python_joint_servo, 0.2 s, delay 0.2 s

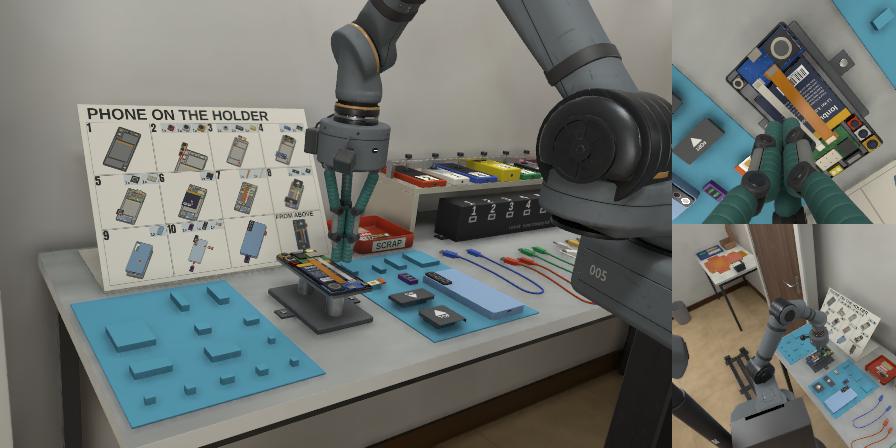R joints -3 71 32 109 -12 45 -5, 346 -326 87, 0 -1 -100, 96 26 0, 2. Torso joints 745. Base. Camera 647 439 390, -34 -89 -30, -94 32 10
arm.servo_j([-0.046, 1.245, 0.567, 1.901, -0.207, 0.778, -0.095])
arm.gripper.move(0.002)
torso.move(0.745)
base.move(0.000, 0.000, 0.000)

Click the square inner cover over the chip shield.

arm.servo_j([-0.061, 1.290, 0.539, 1.961, -0.197, 0.742, -0.113])
arm.gripper.move(0.042)
